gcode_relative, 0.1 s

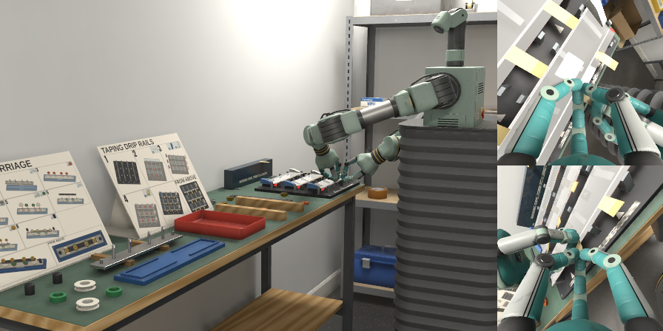R 426 -3 41, 81 -3 -59, -59 3 -81, 0, tips 0 -9 146, 6 4 146, -6 4 147. L 467 -7 35, -16 -57 -80, -36 -72 59, 0, tips 0 9 146, 11 3 147, 1 -4 144. Base. Camera -338 2470 505, 43 -89 -16, -90 -43 0

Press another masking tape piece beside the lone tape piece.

T1 G91 G1 X0.0 Y0.0 Z0.0 A0.0 B0.0 C0.0 S0.7
T1 M100 (thumb) 0.0 -2.1 -0.9
T1 M100 (index) 2.0 1.0 0.0
T1 M100 (middle) -2.0 1.0 0.0
T2 G91 G1 X0.0 Y0.0 Z0.0 A0.0 B0.0 C0.0 S0.0
